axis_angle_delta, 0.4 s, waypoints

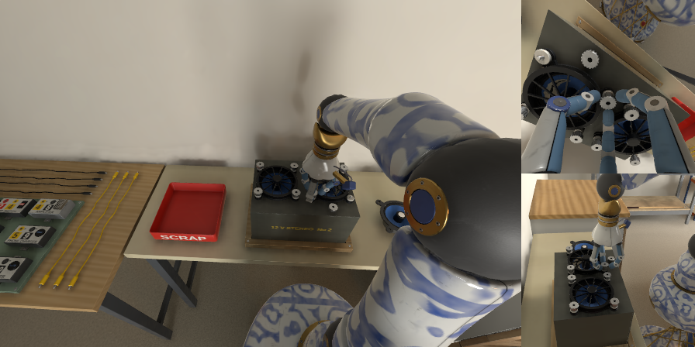R 426 26 215, 0 1 -100, -9 100 0, 28, tips 0 -22 147, 19 11 146, -19 11 146. Base. Camera 20 155 711, 69 4 -73, 5 -100 0

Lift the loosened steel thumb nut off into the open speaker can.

position: 0.0 0.0 0.0; rotation: 0.01 0.01 -1.00 54.5; gripper: 2.9; thumb: 0.0 -0.1 0.0; index: 0.0 0.0 0.0; middle: -0.1 0.0 0.0
base: 0.0 0.0 0.0
